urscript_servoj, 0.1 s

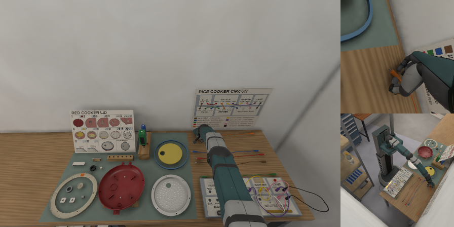R joints -4 96 29 21 -33, 806 41 3, 5 -32 -94, 86 49 -12, 12, tips 17 28 106, 18 67 108, 6 43 74. Torso joints 780. Base. Camera 24 182 940, 74 8 -66, 10 -99 0
servoj([-0.0626, 1.6802, 0.4997, 0.3624, -0.5756])
rq_move(223)
set_thumb([0.017, 0.028, 0.106])
set_index([0.018, 0.067, 0.108])
set_middle([0.006, 0.043, 0.074])
set_torso([0.780])
set_base([0.000, 0.000, 0.0000])

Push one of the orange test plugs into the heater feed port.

servoj([-0.0628, 1.7038, 0.4604, 0.3800, -0.5759])
rq_move(224)
set_thumb([0.017, 0.027, 0.106])
set_index([0.018, 0.066, 0.108])
set_base([0.000, 0.000, -0.0002])
